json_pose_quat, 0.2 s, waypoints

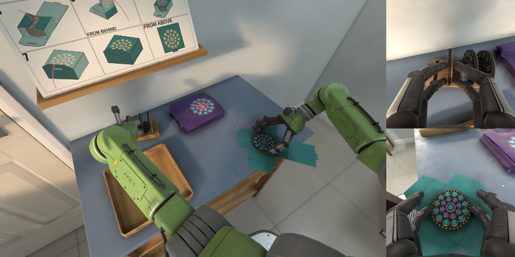R 459 -112 830, 4 74 -67, 100 -5 0, 101, tips 18 -59 147, 18 58 147, -18 51 149, -18 -51 149. L 652 376 878, 76 -6 -64, -8 -100 0, 11, tips 18 13 146, 18 -14 146, -18 -14 146, -18 14 146. Base. Camera 159 273 1399, 60 -19 -77, -32 -95 -2
{"right": {"position": [0.459, -0.112, 0.830], "rotation": [0.281, -0.662, -0.629, -0.296], "gripper": 0.101, "thumb": [0.018, -0.059, 0.147], "index": [0.018, 0.058, 0.147], "middle": [-0.018, 0.051, 0.149], "ring": [-0.018, -0.051, 0.149]}, "left": {"position": [0.652, 0.376, 0.878], "rotation": [0.017, 0.906, -0.034, 0.422], "gripper": 0.011, "thumb": [0.018, 0.013, 0.146], "index": [0.018, -0.014, 0.146], "middle": [-0.018, -0.014, 0.146], "ring": [-0.018, 0.014, 0.146]}, "base": [0.000, 0.000, 0.000]}

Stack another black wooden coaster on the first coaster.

{"right": {"position": [0.460, -0.111, 0.830], "gripper": 0.102, "index": [0.018, 0.059, 0.147], "middle": [-0.018, 0.051, 0.148]}, "left": {"position": [0.653, 0.376, 0.877], "gripper": 0.004, "thumb": [0.018, 0.011, 0.146], "index": [0.018, -0.010, 0.146], "middle": [-0.018, -0.010, 0.146], "ring": [-0.018, 0.010, 0.146]}}
